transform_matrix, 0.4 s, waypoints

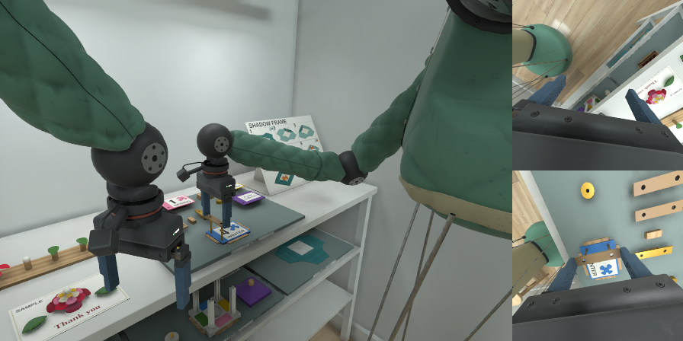R 598 58 76, 0 0 -100, 99 -17 0, 80. L 432 374 136, 0 -1 -100, 93 36 0, 110. Base. Camera 93 570 442, 56 -77 -31, -80 -60 3
right matrix: 0.170 0.985 0.000 0.598 0.985 -0.170 0.000 0.058 0.000 0.000 -1.000 0.076; gripper: 0.080
left matrix: -0.363 0.932 0.003 0.432 0.932 0.363 -0.005 0.374 -0.006 0.001 -1.000 0.136; gripper: 0.110
base: 0.000 0.000 0.000

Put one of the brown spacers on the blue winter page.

right matrix: 0.170 0.985 -0.001 0.597 0.985 -0.170 0.000 0.057 0.000 -0.001 -1.000 0.074; gripper: 0.074
